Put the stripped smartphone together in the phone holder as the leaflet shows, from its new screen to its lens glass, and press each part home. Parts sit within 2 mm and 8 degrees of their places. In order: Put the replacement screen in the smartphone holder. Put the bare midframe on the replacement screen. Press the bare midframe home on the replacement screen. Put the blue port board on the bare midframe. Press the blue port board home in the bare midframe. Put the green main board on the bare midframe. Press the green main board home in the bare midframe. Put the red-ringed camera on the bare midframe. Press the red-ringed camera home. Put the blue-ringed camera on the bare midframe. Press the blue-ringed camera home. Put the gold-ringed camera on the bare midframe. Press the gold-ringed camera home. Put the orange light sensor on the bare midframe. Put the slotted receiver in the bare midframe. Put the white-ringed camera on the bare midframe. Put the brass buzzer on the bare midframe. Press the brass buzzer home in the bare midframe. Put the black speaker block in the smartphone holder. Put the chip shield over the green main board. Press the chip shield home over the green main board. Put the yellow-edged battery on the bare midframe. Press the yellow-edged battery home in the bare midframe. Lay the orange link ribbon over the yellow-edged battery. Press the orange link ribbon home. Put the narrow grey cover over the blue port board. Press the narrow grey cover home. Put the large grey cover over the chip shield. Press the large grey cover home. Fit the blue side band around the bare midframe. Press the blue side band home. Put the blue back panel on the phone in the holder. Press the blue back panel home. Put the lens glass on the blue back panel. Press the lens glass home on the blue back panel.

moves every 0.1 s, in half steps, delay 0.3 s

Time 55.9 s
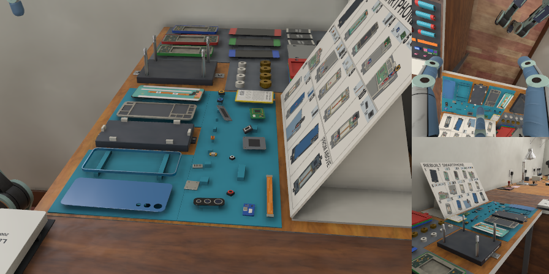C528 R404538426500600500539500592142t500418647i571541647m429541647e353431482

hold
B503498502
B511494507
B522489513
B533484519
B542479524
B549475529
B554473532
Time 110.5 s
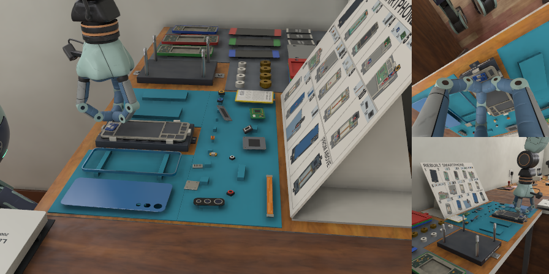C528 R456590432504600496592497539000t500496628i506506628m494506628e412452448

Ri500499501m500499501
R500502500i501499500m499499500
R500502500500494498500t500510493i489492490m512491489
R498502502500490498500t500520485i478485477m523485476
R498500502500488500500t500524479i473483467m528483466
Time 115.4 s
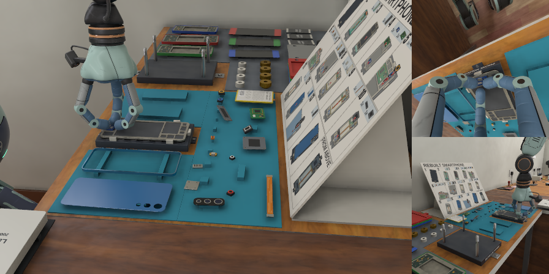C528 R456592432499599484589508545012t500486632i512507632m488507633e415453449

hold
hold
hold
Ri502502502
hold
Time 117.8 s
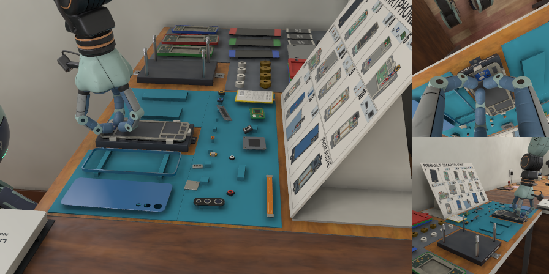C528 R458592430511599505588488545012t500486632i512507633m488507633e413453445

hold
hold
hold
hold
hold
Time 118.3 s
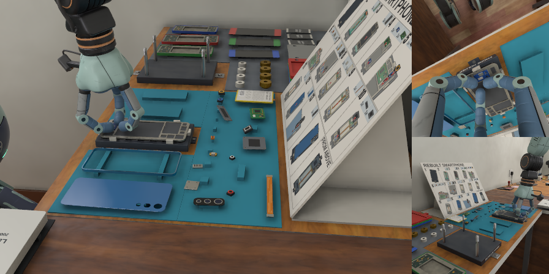C528 R458592431511599505588488545012t500486632i512507633m488507633e413453445

R490496514494500513500t500505500i495497500m505497500
R481494522490500522500
R488506514491500516500
R496522503t500505500i495497499m505497499
R500524500t500505500m505497499
R498520500
Rt500503498i494497496m505497496
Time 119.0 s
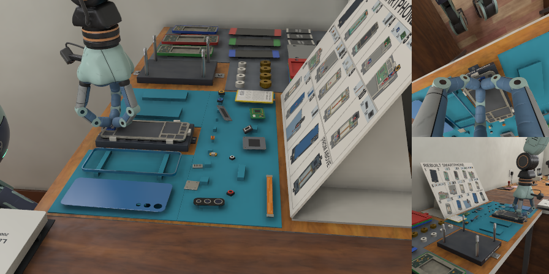C528 R455592434501600500589499546003t500491632i508505633m492505633e414453447

Rt500514489i481489483m518489483
Rt500522480i472484467m527484467
Rt500524477i471483463m529482462
Rt500523479i471484465m528483465
hold
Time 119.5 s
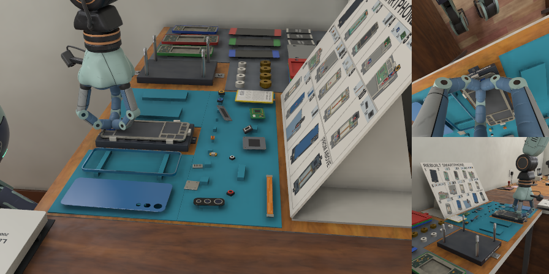C528 R455593433500600500589500546000t500493631i506504631m494505631e415454447

R498514500t500522479i472484465
R498500500t500516486i477487476m522486476
R500482500t500504496i491495493m509494493
R500468500t500495501i503502501m496501501
R498462500t500494502i505503502m495502502
R500476500
hold
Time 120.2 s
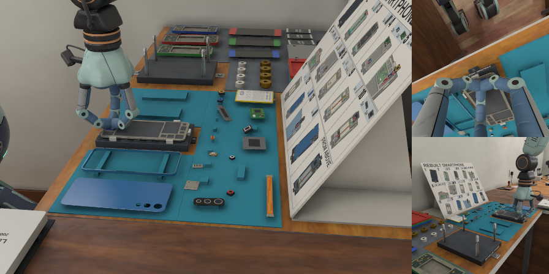C528 R455592433500600500589500546000t500494631i506503631m495504631e414453447

hold
hold
Ri500501500
hold
hold
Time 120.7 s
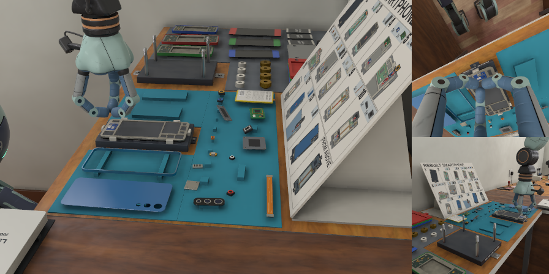C528 R455587433500600500589500546007t500488633i511505632m490506633e410451448

R517496505500508500500t500488500i510506500m489506500
R538494509500518500500t500486500i512507500m487508500
R568496516498528500500
R591500520500538500500
R606504526500546500500t500498500
R608506528500548500500m499500500
R608508528500548498500
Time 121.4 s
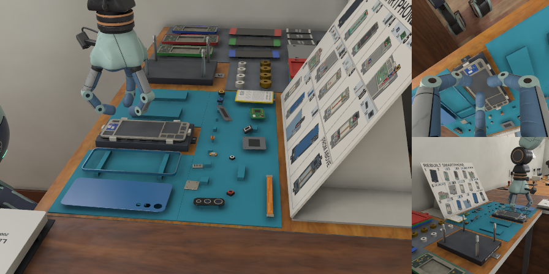C528 R463586435500600499594500534031t500476633i520512632m480512633e413453448

R610510525500550498500
R610512527500550498500
R610514527500548498500
R608514526502546498500
R600516523502544498500
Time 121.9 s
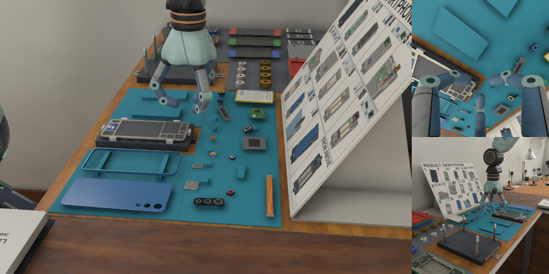C528 R493587442499600499599501489036t500474633i522513632m477513633e431464450

R574518517500534498500
R549516512500522498500
R523508506
hold
R500500500500500498500
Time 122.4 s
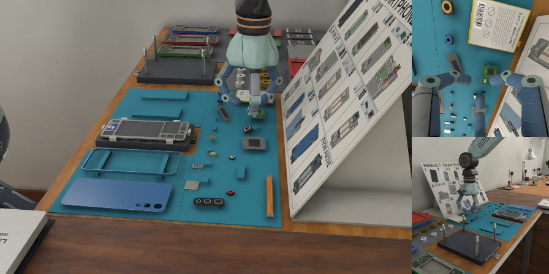C528 R519592449498600499587501451036t500474633i522513632m477513633e448480452

hold
hold
hold
R500504500
R500510500
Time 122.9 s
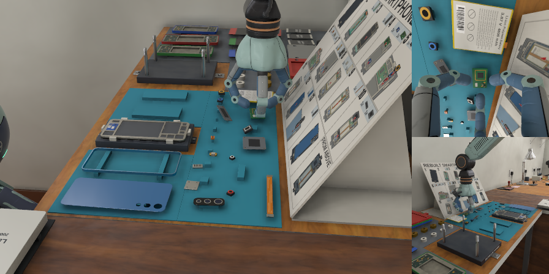C528 R523593450500600499585500447036t500474633i522513632m477513633e449483452

R500514500
R498514500
hold
R500504500
hold
hold
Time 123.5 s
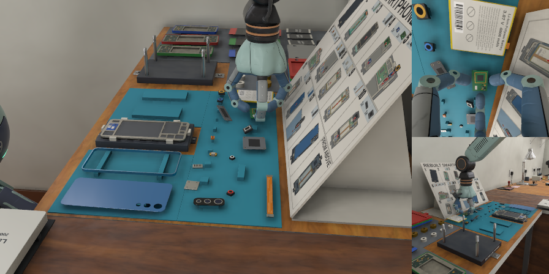C528 R522595450500600499585500447036t500474633i522513632m477513633e450484452

hold
Rt500506500i496498500m504498500
hold
Ri496498500m504498500
Rt500499499i499499499m501499499
R500500500t500500498i498498498m502499498
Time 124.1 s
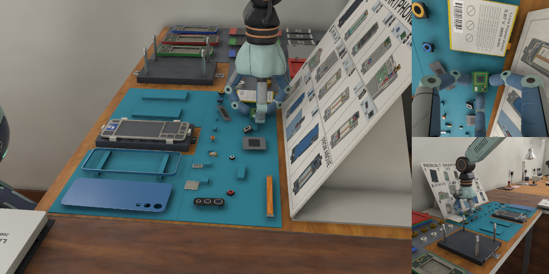C528 R522596450500600499585500447032t500476633i521512633m479512633e450484452

hold
R500496500t500502499i497498499m502499499
R500492500502502500500i498498499
R500488500
R500486498
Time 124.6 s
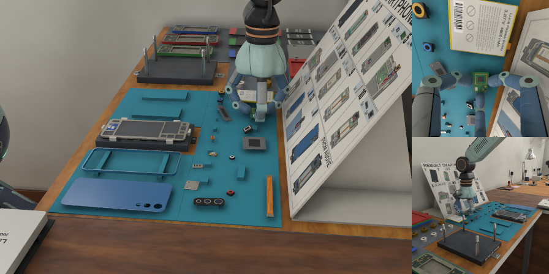C528 R522596450500600499585500447029t500477632i520511632m481511632e450484452

R500488500
R500494500
hold
hold
hold
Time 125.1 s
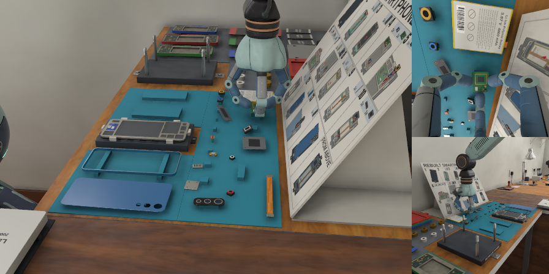C528 R522593450500600500585500447029t500477632i519511632m481511632e449483452

hold
R484494493
R465488484498502500500
R438486470498504500500
R416490460498504500500
R400492453498506500500
R398496453498506500500
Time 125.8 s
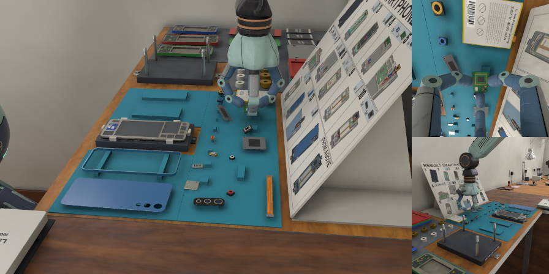C528 R517591447500600499584500446029t500477632i520511632m481511632e447479451

R401500455496506503500
R407502458496506503500
R429506468
R453510478498502502500i498497498m500499500
R478508490498502502500
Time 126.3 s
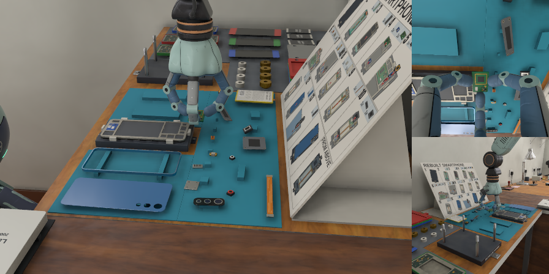C528 R491590435500600497581498442029t500477632i519511632m481511632e432465447

R493504497
R500506500
R502506500
R502504500
R500504500
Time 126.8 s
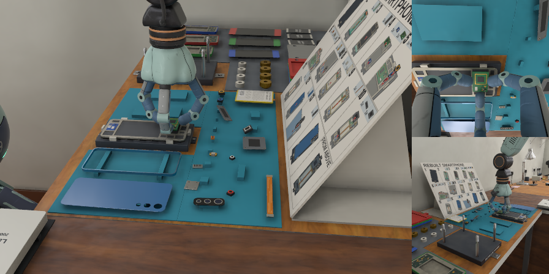C528 R482592431499600496580498440029t500477632i519511632m480510632e428461446

hold
hold
Rm502499499
hold
hold
Rt500501500i499499500m501500500
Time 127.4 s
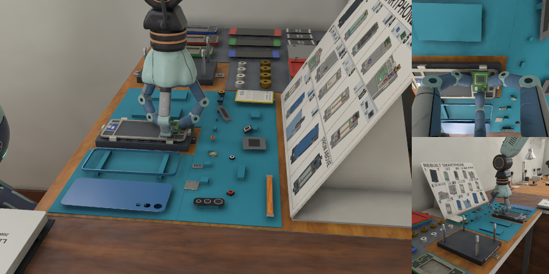C528 R482593431499600496580499440029t500477632i519511632m480510632e429462446

Rt500501500i499500500m499500500
Rt500498500i502501500m498501500
Rt500496500i503502500m496502500
hold
hold
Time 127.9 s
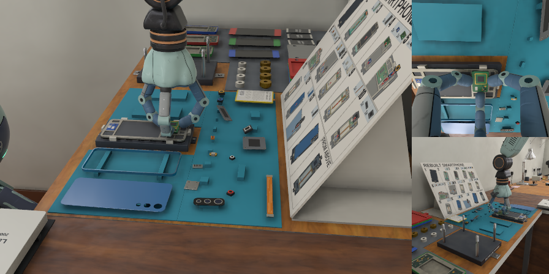C528 R482593431499600496580499440029t500477633i520511632m481511632e429462446

Ri502501500m499501500
hold
R500498500
R500494500m499501500
R500492500
R500490500
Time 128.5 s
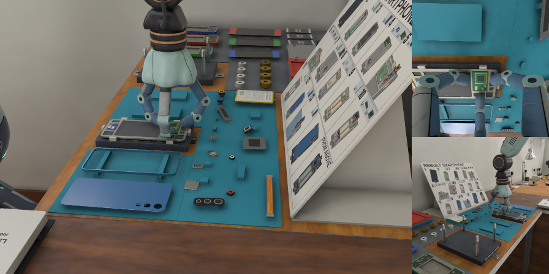C528 R482593431499600496580499440038t500473633i523513632m477513632e429462446

R500492500
hold
hold
hold
hold
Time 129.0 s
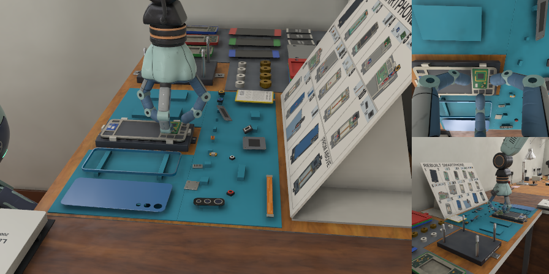C528 R482591431499600496580499440039t500473633i524514632m476514632e428461446

hold
R500498500500502500500t500512500i490494500m510495500
R500496502500506500500
R500496502502510500500t500511500i490494500m510494500
R500496502502512500500t500499500i499500500m501499500
R500498502502514500500t500504496i491495494m509495494
R500498502502516500500t500502500i496498500m504498500
R500500502502516500500m503498501
R500502502502514498500t500502502m500500503
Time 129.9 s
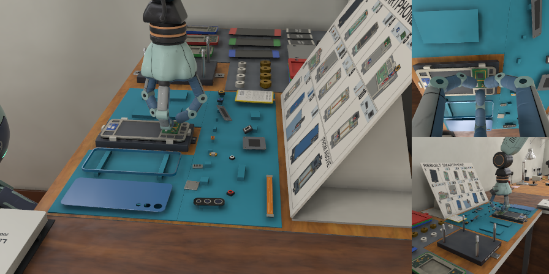C528 R482590431499600497576499435016t500484633i514508633m486508632e427461446

R500504502502514498500t500508495i489494492m511494492
R500504502502514500500t500501500i499499500m501499500
R500504500502510502500i502501501m499501501
R500506500500506500500
R500516500t500499501
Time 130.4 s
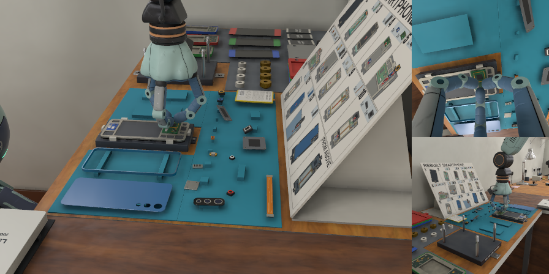C528 R482590432500600499566499425005t500489632i509505631m491505631e427461446

R500524500i501501501
R500524500
R500526500m499500501
R500530500t500501500i497499499m503498499
R500530500t500506497i491495494m509494494
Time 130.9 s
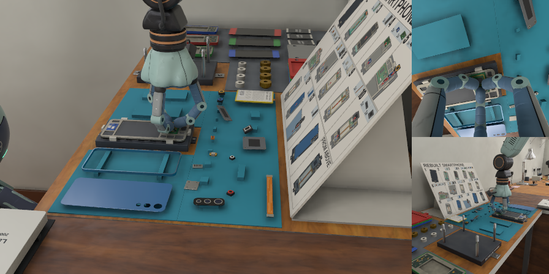C528 R482593432500600499562500422007t500488631i510506631m490506632e429462445

R498528500t500512494i484491488m516491488
Rt500515491i480488482m520489482
Ri480488484m519491484
Rt500513493i483489486m518491486
Rt500511494i485491488m516492488
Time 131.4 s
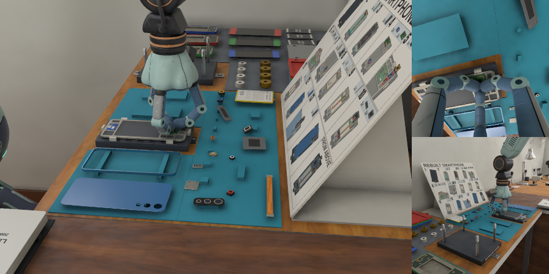C528 R482594432500600499562499422000t500491627i507505627m493502627e430463445

Rt500509496i487492491m514493491
R500520498t500508497i489493492m512494492
R500504498t500505499i493495496m509496496
R498484498t500499502i500500501m501501501
R498466498t500494504i506503504m495504504
R500456500m494505503
R500470500
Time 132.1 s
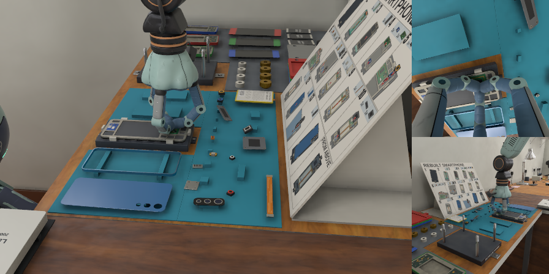C528 R482594432500600499562500422000t500492629i505504628m494502628e429463445

Ri503501502
hold
hold
hold
R508498486500494500500
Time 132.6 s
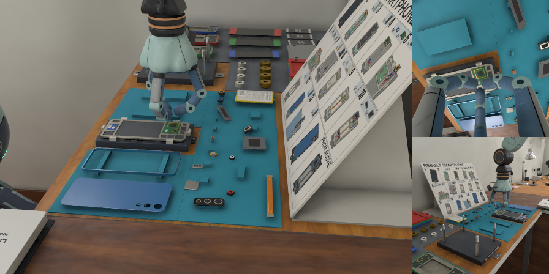C528 R482586432500600499562500422011t500487632i511506632m488507632e425459446

R517496469500488500500
R529498446500478500500
R540502426500466500500
R546508415500462500500
R547512410500460500500
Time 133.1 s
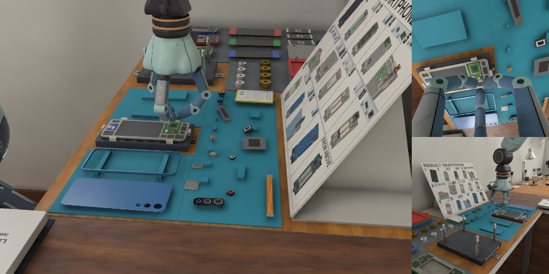C528 R484586427500600499567500426011t500486633i512507633m488507632e426460445

R547516408500460500500
R547516408500460500500
R545518413498462498500
R543520419498464498500
R532520440500472498500
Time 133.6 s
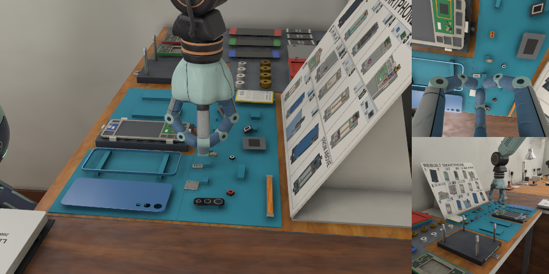C528 R497589403499600500589501455011t500486633i512507633m488507632e435470434

R521518460500482498500
R511512482
R503504495498498500500
hold
hold
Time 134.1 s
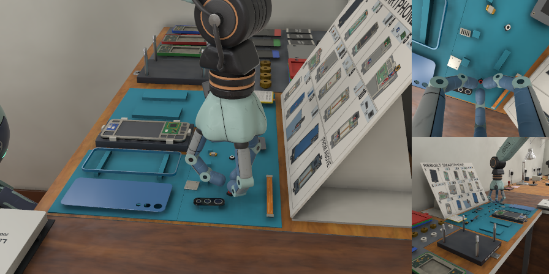C528 R505594386500600500598500479012t500486633i512507633m488507632e442483424

hold
R500506500
R500510500500498500500
R500512500
R500512502500498500500
R500508502
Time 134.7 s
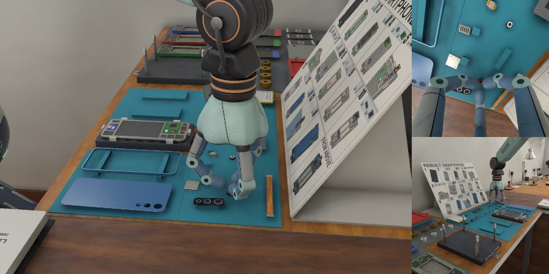C528 R505595386500600499598500479012t500486633i512507633m488507632e443483424

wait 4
Rt500501500i499499499m501500500
Rt500502499i497498498m503499499
Rt500501500i499500500m501500500
Rt500502499i497499499m502499499
Rt500503501i498499501m502498501
Rt500501499i498499499m501499499
Rt500501501i499500501m502499501
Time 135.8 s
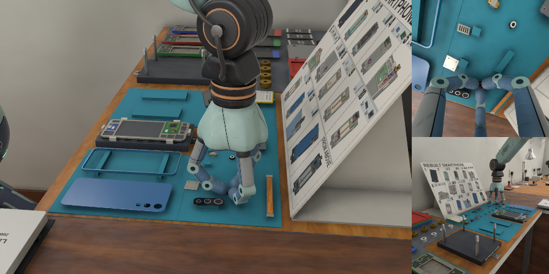C528 R506597386500600499598500481008t500488632i510505632m489507632e444485423

Rt500501498i498499498m502499498
R500498500t500501499
R500492500
R500488500
R500486498
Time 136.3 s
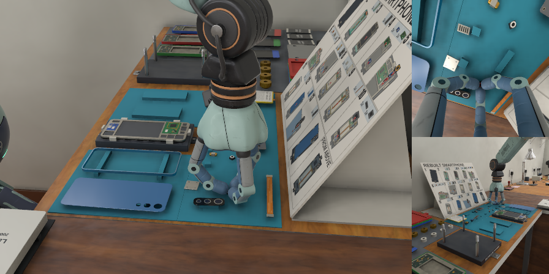C528 R506597386500600499598500481006t500489632i509505632m490506633e444485423

R500490498
R500496500
hold
hold
hold
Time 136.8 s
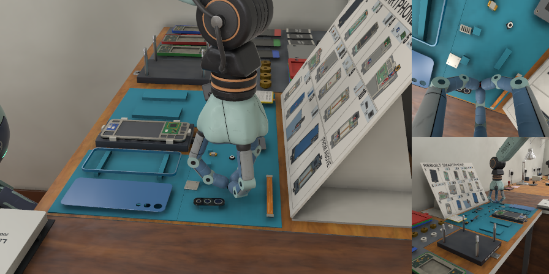C528 R506594386500600499598500481006t500489632i509505632m490506632e443483424

hold
R488494514500492498500
R475486533500484498500
R458482560500474500500
R443484581500464502500
R433488591500460502500
R431492593502458502500
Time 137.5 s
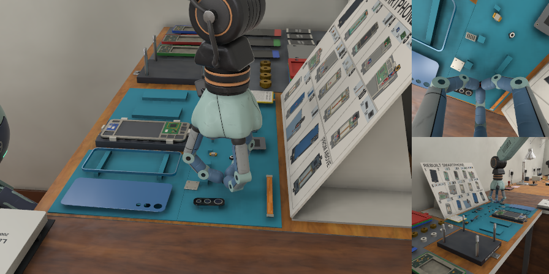C528 R503592389501600499599499486006t500489632i509505632m490506632e441479426

R433496593502458500500
R438500586500462500500
R451504568500470502500
R469506544502480502500
R487506521
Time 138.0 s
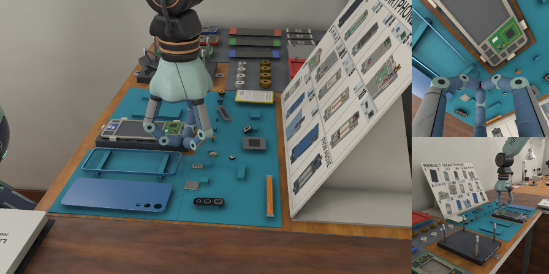C528 R486590414501600500597499523006t500489632i509505632m490506632e430464438

R497506505
R500506500500500502500
R500506500
R500506500500500500500
hold
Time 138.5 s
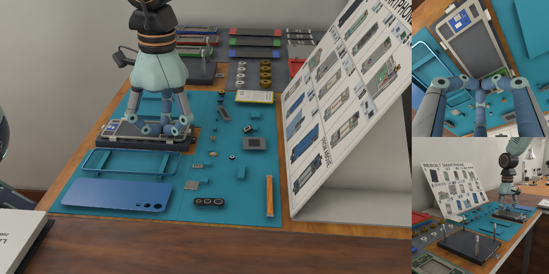C528 R479591424501600500592499539006t500489632i509505632m490506632e426461443

R500502500
hold
Ri499498499
hold
hold
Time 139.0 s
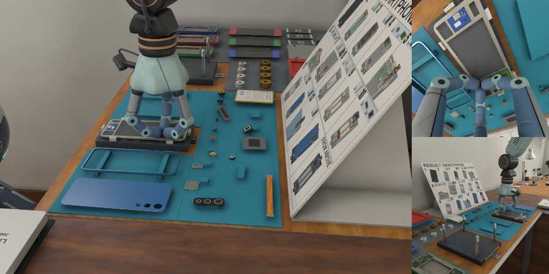C528 R478592424500600500592500539006t500489632i509505632m490506632e427461442

Rt500501500i499499500m501499500
Rt500501500i500501500m500500501
Rt500498500i502502500m498501500
hold
hold
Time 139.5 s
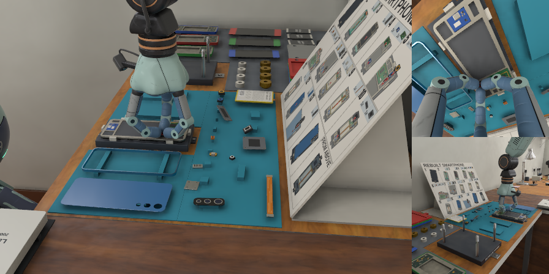C528 R478592424500600500592500539006t500489632i509505632m490506632e427461442

hold
R500498500t500499500i501501500
R500494500m500500501
R500490500i501500501
R502490500
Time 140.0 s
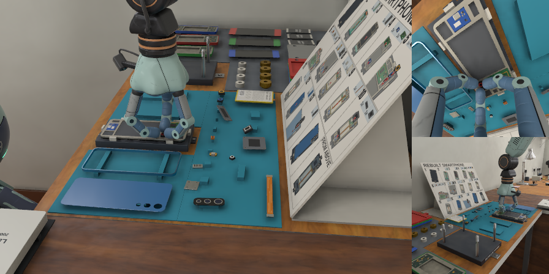C528 R478592424500600500592500539010t500487632i511507632m488507632e427461442

R502494500
R500498500
hold
hold
hold
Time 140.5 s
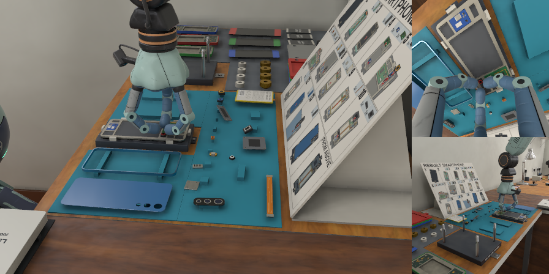C528 R479590424500600500592500539011t500486632i512507633m488507633e426460443

hold
R500496500t500504501i495497500m504497500
R500494500
R500500500t500505501i495497500m505497500
R500508502t500505500i495497500m505497500
R500520502t500505500i495498500m505498500
R500526500t500504497i495497496m505497496
R500520500t500504497i495497496m505497496
